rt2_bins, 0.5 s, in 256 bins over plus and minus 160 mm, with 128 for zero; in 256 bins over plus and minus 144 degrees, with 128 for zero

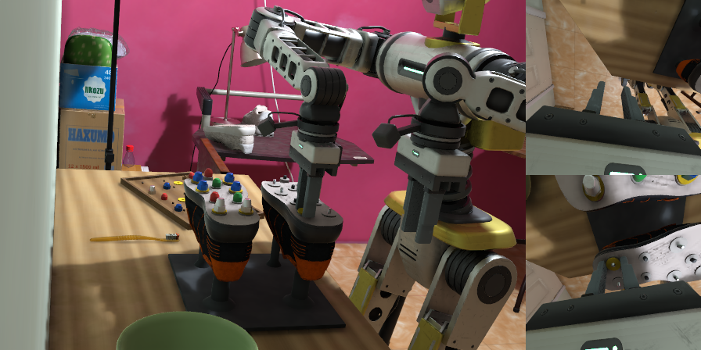R 363 100 984, 0 0 -100, -12 -99 0, 26. L 330 359 1047, 0 0 -100, -14 -99 0, 30. Base. Camera 892 1043 1350, -41 -87 -28, -91 39 12

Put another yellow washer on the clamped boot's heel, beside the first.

0 128 127 138 128 128 128 181 128 128 128 128 128 128 184 128 128 128
